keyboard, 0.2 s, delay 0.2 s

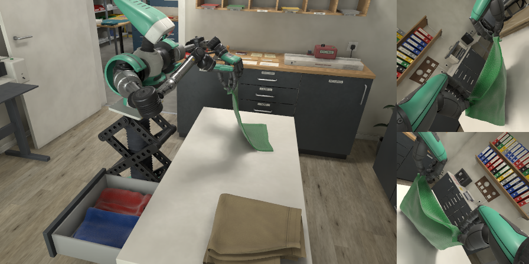R 160 445 1286, 38 92 -9, 89 -34 30, 2, tips 11 34 125, 22 50 125, 1 51 128, -12 47 121, -28 49 109. L 212 460 1492, 35 93 -9, -64 31 71, 0, tips 16 -36 124, 23 -53 124, 7 -50 127, -13 -47 122, -28 -49 109. Base. Camera 1520, 1 47 88, 100 -2 0

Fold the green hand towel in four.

R> a5 r25 s7 e1 l2 x2 L> a5 r27 s8 k1 q2 l2 x1
